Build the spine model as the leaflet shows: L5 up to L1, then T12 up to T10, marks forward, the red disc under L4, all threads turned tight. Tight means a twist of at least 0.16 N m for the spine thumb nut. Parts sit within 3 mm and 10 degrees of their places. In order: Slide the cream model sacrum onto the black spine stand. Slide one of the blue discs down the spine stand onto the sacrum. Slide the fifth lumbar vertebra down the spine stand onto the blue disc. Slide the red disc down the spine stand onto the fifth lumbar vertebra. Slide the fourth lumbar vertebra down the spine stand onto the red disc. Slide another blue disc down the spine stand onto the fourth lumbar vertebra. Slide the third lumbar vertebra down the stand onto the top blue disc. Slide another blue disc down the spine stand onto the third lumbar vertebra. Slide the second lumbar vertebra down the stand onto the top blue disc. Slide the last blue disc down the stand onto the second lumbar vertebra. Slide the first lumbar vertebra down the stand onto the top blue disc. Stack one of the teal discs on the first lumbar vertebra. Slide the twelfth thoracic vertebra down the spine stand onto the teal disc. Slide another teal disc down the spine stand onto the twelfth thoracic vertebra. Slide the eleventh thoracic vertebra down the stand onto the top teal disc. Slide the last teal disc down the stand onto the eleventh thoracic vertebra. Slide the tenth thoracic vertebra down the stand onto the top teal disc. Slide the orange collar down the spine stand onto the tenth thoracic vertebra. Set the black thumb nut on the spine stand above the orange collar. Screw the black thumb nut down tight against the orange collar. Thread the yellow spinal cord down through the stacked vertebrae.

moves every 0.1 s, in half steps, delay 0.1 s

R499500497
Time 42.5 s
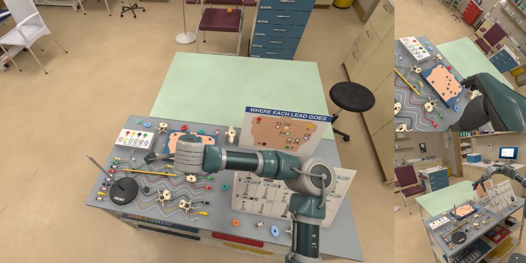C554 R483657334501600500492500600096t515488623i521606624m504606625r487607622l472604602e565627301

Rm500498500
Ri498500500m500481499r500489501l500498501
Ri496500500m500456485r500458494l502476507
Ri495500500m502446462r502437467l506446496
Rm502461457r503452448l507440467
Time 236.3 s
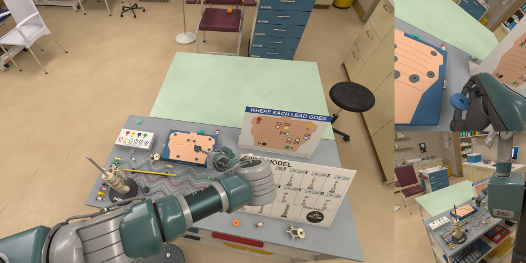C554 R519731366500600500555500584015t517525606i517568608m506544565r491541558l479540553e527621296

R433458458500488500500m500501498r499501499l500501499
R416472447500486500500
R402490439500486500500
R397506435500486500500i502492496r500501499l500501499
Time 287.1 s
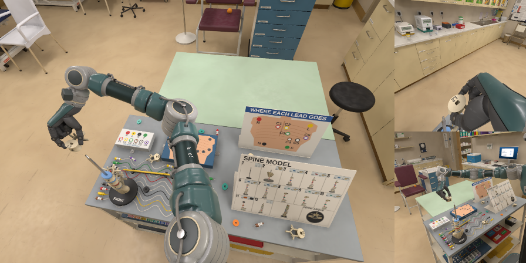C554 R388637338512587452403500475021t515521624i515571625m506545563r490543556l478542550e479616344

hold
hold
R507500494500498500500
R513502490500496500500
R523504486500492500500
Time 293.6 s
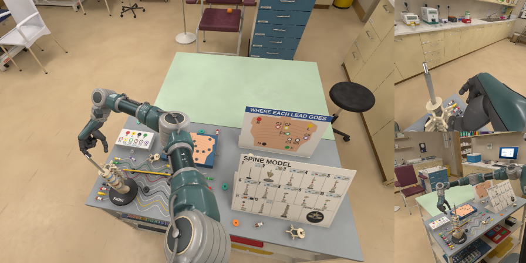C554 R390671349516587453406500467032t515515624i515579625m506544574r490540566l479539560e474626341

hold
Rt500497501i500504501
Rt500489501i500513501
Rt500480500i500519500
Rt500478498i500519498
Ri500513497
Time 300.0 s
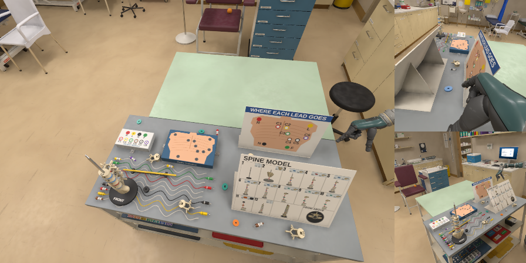C554 R657690359479587455409500542071t515488623i515603625m506544574r490540566l479539560e710645295

hold
hold
hold
hold
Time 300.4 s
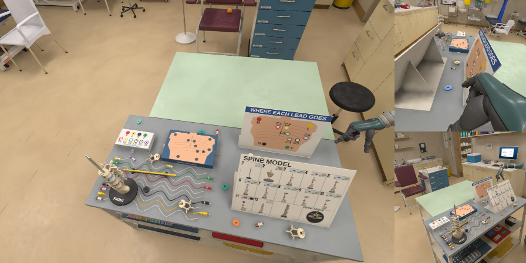C554 R657692360479587455409500543071t515488623i515603625m506544574r490540566l479539560e711648295

R483506489500504500500t500504502i500497501
R462512482500510500500t500510502i500491501
R433526473500518500500t500511501i500489500
R412538467500522500500t500511499i500490496
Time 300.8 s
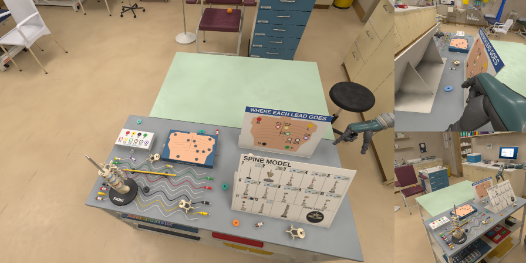C554 R653693358477587455411500545063t515493624i515598626m506544574r490540566l479539560e712648294

R399556466500522500500t500510495
R399568472500522500500t500505497i500497495
R408584482500524500500t500503498i500499500
R421592492500528500500t500504502i500494500m500500499r500500499l500500499e471538503
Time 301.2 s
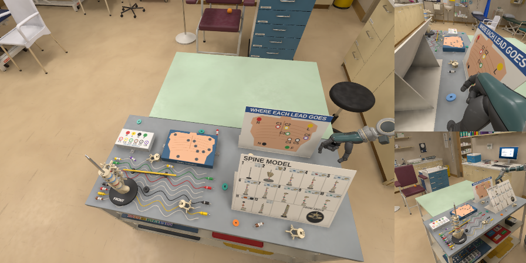C554 R634704352471587459418500558044t515506621i515587621m506544574r490540566l479539560e713653292

R441588502500536500500t500499500i500499498m500500501r500499500l500499500e476532501
R458576509502544501500t500501499i500501500m500500501l500499500e486524498
R470558510502550501500t500505500i500497500m500500499r500500499l500500499
R479542509500550500500t499499498i500501499m499500500r500501500l500501500
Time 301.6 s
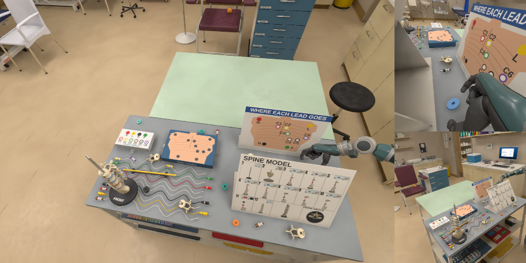C554 R621722353462586467435501576042t515507622i515585620m506544574r490540566l479538560e708660292

R486526507500550500500t500498497m500500501
R490518504500546500500m500500501r500500501e500512494
R491510501502536501500
R496508500500526500500
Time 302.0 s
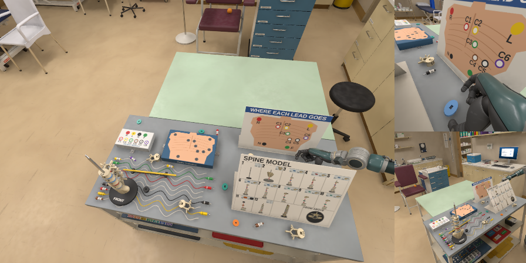C554 R617729356453586483467500594042t515507619i515586619m506544575r490540566l479539559e708662291

R497502501
R498500499
hold
hold
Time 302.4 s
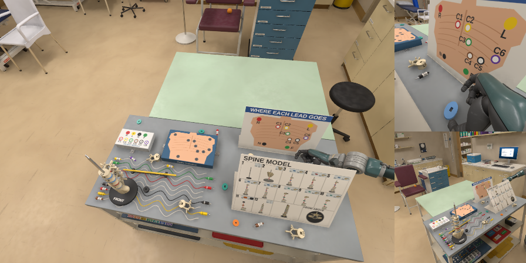C554 R616730356451586487474500597043t515507618i515586619m506544575r490540566l479539560e708663290

hold
hold
hold
R501498498
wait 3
R493506495502502501500
R490516492502504501500
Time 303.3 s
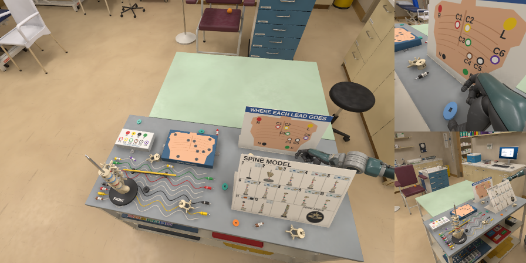C554 R616729356451586487474500597043t515507618i515586619m506544575r490540566l479539560e708663290

R485530490501504498500
R485538490501504498500
R485542490500504500500
R490538492
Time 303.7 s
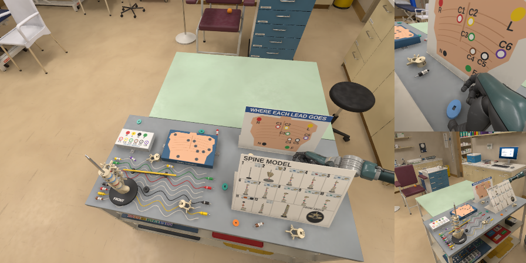C554 R614735355452587488477500597043t515507618i515586619m506544575r490540566l479539560e705667289

R493528495
R495516496
R499508497
hold
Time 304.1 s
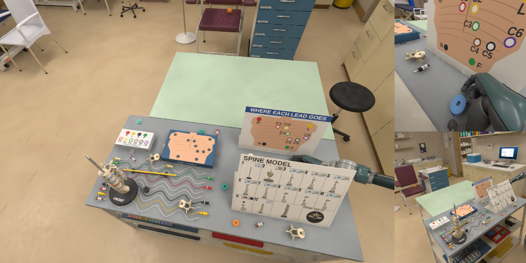C554 R612741355451586489478500597043t516507618i515586619m506544575r490540566l479539560e703671288

hold
R498508495t499503497i500498496
R496512494t499506492i500495492
R493516495i500495492
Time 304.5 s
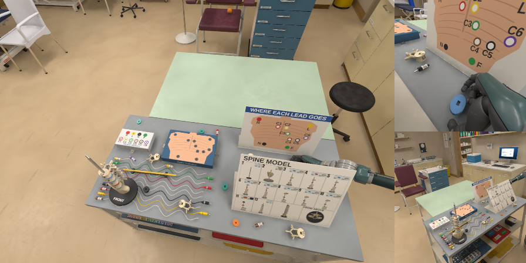C554 R612741355451586489478500597040t517508617i515584617m506544575r490540566l479539560e702671289

R493514497t499505493i501496493
R495512496t500505495i501496496
R497512497i501495498
Rt499505498i500496499
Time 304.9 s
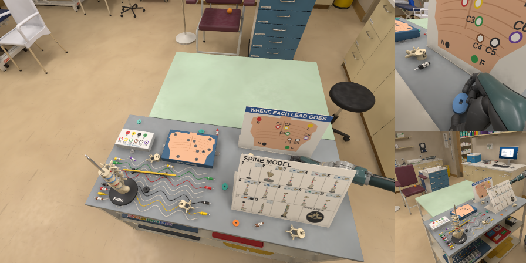C554 R611743355451586489478500597030t517516607i516578608m506544574r490540566l479539560e701672288

Rt499503500i500495500
R500506494t499501500i500499500
Rt499503499i500497499m500500499r500500499l500500499
Rt500507499i501494498m500500497r500500497l500500497
Rt499508499i501492498m500500497l501500497
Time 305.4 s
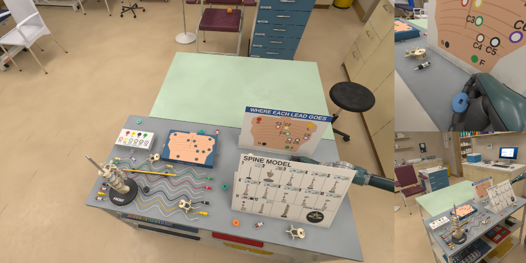C554 R611744355451586489478499597026t517518606i516575607m506544572r490540565l478539558e701673288

Rm500500497r500500497
R500504496t499508499i501492498m500500497r500500497l501501498
R500498496m500500497l500500498
R500490496m500500497r500500497l500500498
R500484496m500500497r500500497l500500498
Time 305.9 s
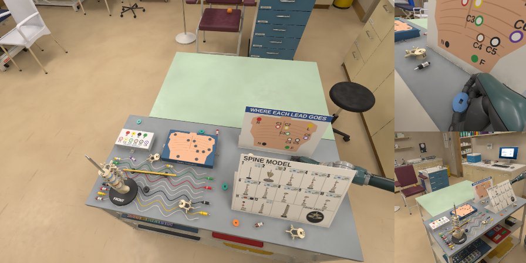C554 R611744355451586489478500597025t517519607i516574607m506544568r490540561l479540555e701673288

R500480496
R500486496m500500497r500501498l500501498
hold
hold
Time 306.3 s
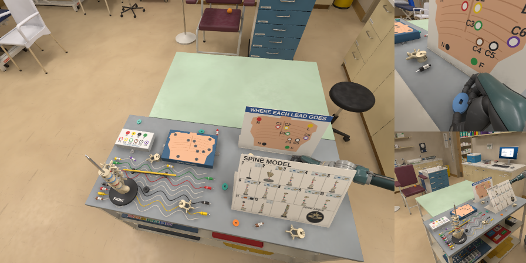C554 R611741354451587489478500597025t516519607i516574607m506544565r491540558l479540553e702672288

Rm500501499r499501499l500501499
R499496497
R503490499500498500500
R506480500500496500500r500501499
R510466502500490500500
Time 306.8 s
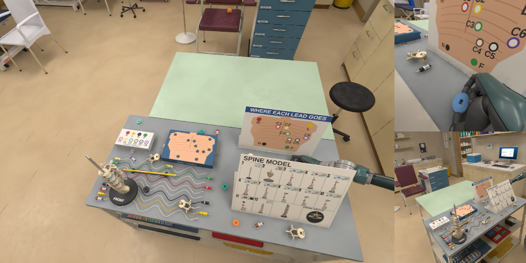C554 R611740354451587489477500597026t516519607i516574607m506545563r490542557l478542551e702671288

R512454503500484500500
R514446502501474498500e516442524
R515442500501464498500
R514444497501456498500
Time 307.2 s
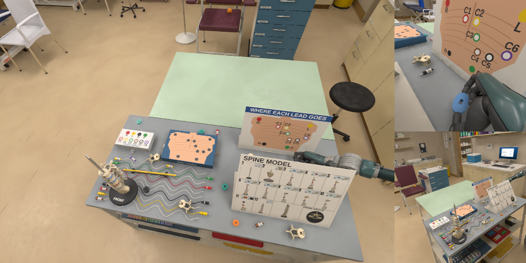C554 R614733355453587483467500594026t516519607i516574607m506545563r490542556l478542551e705663292

R510448491500450500500
R506444485499446502500
R504436480501442503500
R503424477502440501500t501508498r500501499
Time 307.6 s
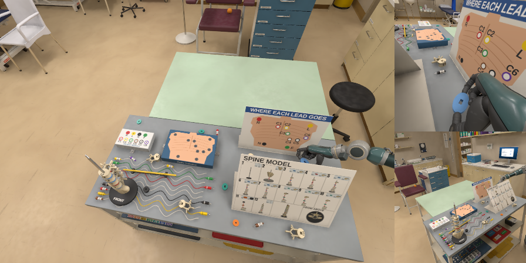C554 R617722354462587469438501578026t516519607i516574607m506545563r490542556l478542551e706658294

R505414476500442500500
R507400473500446500500
R506392468500450500500e482464523
R506382464500456500500e487456523
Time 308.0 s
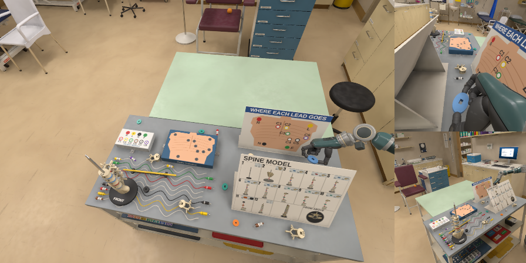C554 R618705349476587456412500548026t517519607i516574607m506545563r490543556l478542551e702655297

R508378460500462500500
R507376455501470498500
R508378449499478497500
R508378443499484497500
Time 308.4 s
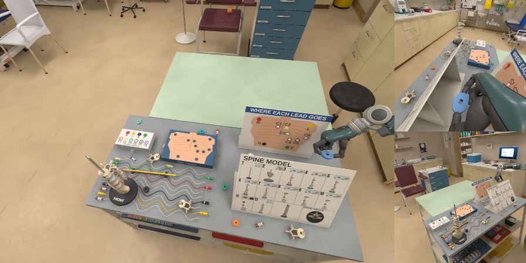C554 R620681342488587452403499523026t517519607i516574607m506545563r490543556l478542551e702647300

R508382437498488499500
R511388429500492500500e526462493
R511396420498494499500e530466489
R512406410498494499500e537468483
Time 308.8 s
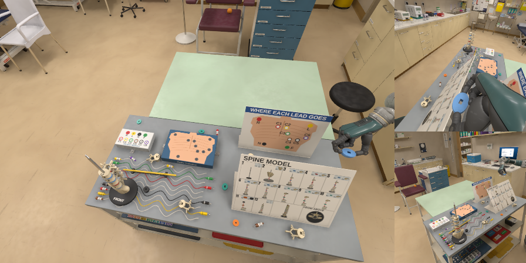C554 R622657330493587451401500514026t517519607i516574607m506545563r490543556l478542551e707639299

R512416401
R513428393500496500500
R513438387500494500500
R513454393500494500500
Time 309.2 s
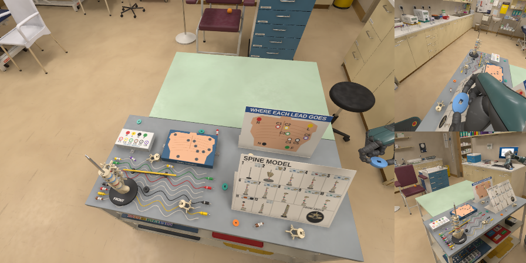C554 R625640311495587451401500511026t517519607i516574607m506545563r490543556l478542551e714633295

R510466405498494499500
R508478428
R505488450497496501500
R502496473
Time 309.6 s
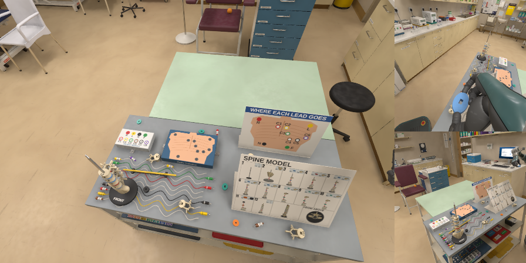C554 R628632292497587451400501507026t517519607i516574607m506545563r490543556l478542551e720631291

hold
hold
Rt501509497i501493499
hold
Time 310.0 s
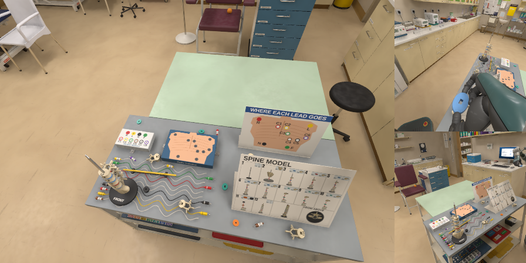C554 R629632289497587450400500506026t517519607i516574607m506545563r490543556l478542551e721630290

hold
B501501500
B503503500
B507506500
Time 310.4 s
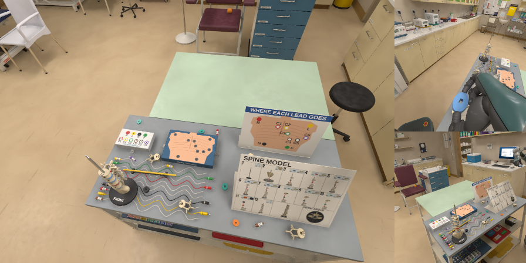C554 R629632289497587450400500506025t518520607i516575608m506545563r490543556l478542551e721630290

B510510500
B514514500
R497498497 B518518500
B522521500
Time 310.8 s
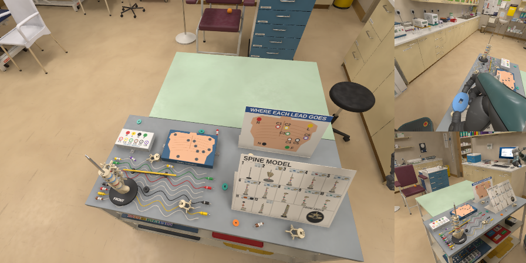C554 R624632290497586450400500506025t518520607i516575608m506545563r490543556l478542551e716630291

B525525500
B529528500
B532531499
B535534499
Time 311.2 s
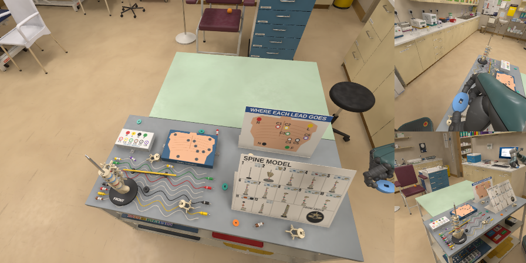C554 R610632293497587450400500506025t518520607i516575608m506545563r490543556l478542551e702630294

B537537500
B540540500
B543542500
B546544500
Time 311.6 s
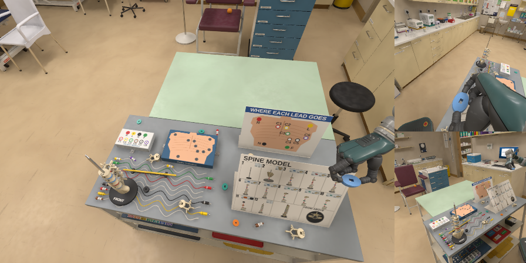C554 R590632297497587450400500506025t518520607i516575608m506545563r490543556l478542551e682630299

B548546500
B550549500
B552551499
B553552499
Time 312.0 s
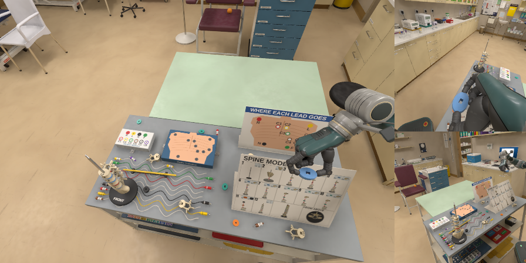C554 R563632303497586450400500506025t518520607i516575608m506545563r490543556l478542551e655630304

B554553500
B555554500
Rt499507498i501491498 B556555500
B557555499
